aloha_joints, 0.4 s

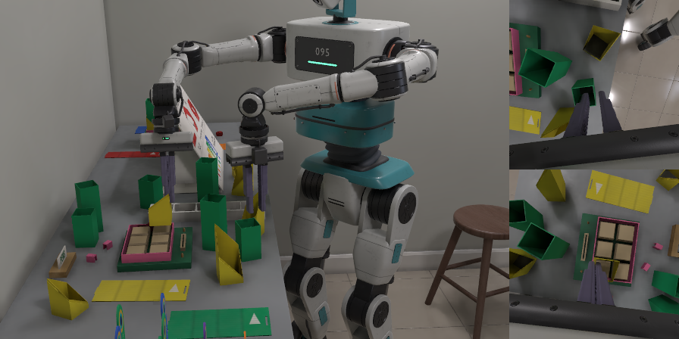R joints 88 25 -97 68 -87 67 -6, 615 -118 127, 17 19 -97, 74 -67 0, 0. L joints 93 20 -103 81 -85 79 -57, 514 88 128, 0 0 -100, -89 45 0, 20. Torso joints 387. Base. Camera 1506 1054 719, -67 -66 -34, -69 72 -2
[1.628, 0.354, -1.802, 1.406, -1.481, 1.376, -1.000, 0.16, 1.531, 0.435, -1.691, 1.180, -1.527, 1.172, -0.100, 0.00, 0.387, 0.000, 0.000, 0.000]

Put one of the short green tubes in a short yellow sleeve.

[1.593, 0.347, -1.817, 1.396, -1.507, 1.344, -0.996, 0.16, 1.513, 0.427, -1.694, 1.158, -1.532, 1.156, -0.113, 0.00, 0.387, 0.000, 0.000, 0.000]
